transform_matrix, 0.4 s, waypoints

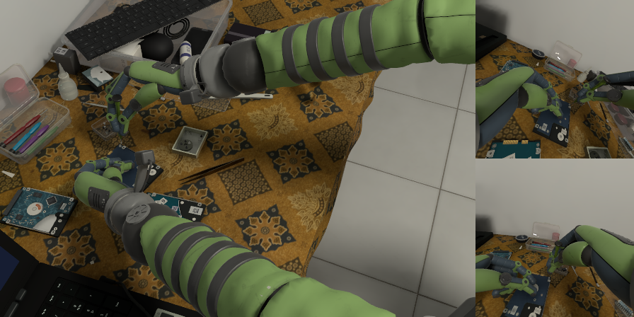R 931 12 801, 43 35 -83, 90 -27 35, 0, tips 15 38 146, 24 47 144, 7 53 144. L 914 59 759, 23 -79 -57, -95 -30 4, 0, tips 15 -32 146, 20 -51 144, 0 -32 81. Camera 531 489 1453, 24 -58 -78, -92 -38 0
right matrix: 0.097 0.898 0.429 0.931 0.897 -0.265 0.352 0.012 0.430 0.351 -0.832 0.801; gripper: 0.000; thumb: 0.015 0.038 0.146; index: 0.024 0.047 0.144; middle: 0.007 0.053 0.144
left matrix: 0.202 -0.953 0.228 0.914 -0.534 -0.302 -0.790 0.059 0.821 0.037 -0.570 0.759; gripper: 0.000; thumb: 0.015 -0.032 0.146; index: 0.020 -0.051 0.144; middle: 0.000 -0.032 0.081

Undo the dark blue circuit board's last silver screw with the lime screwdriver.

right matrix: 0.430 0.730 0.531 0.932 0.774 -0.601 0.199 0.016 0.464 0.326 -0.824 0.803; gripper: 0.001; thumb: 0.018 0.056 0.143; index: 0.022 0.042 0.142; middle: 0.006 0.037 0.135
left matrix: 0.201 -0.953 0.228 0.914 -0.538 -0.302 -0.787 0.059 0.818 0.035 -0.574 0.756; thumb: 0.012 -0.031 0.145; middle: 0.000 -0.034 0.081
